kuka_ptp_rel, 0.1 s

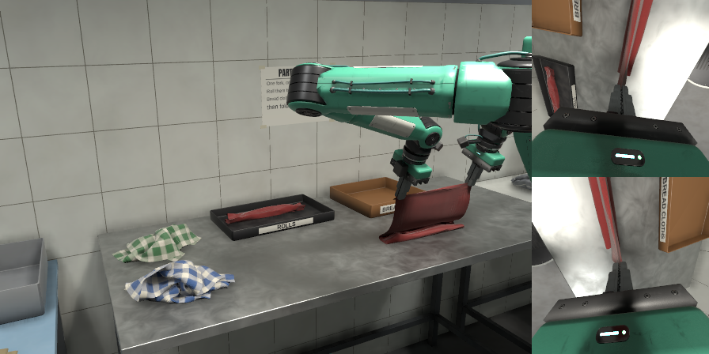R joints 92 41 -116 132 52 -75 14, 460 -159 164, 36 -3 -93, 93 -7 36, 2. L joints 92 36 -114 128 54 -71 6, 480 115 164, 36 -4 -93, -93 7 -37, 2. Torso joints 782. Base. Camera -411 1031 567, 85 -46 -27, -48 -88 -3

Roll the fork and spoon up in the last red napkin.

R: PTP_REL {A1 -1.58, A2 -0.56, A3 -0.91, A4 1.71, A5 -3.88, A6 -1.94, A7 2.86}
R: GRIP(4.0)
L: PTP_REL {A1 -1.48, A2 0.24, A3 -0.88, A4 1.98, A5 -4.32, A6 -1.15, A7 2.69}
L: GRIP(4.0)
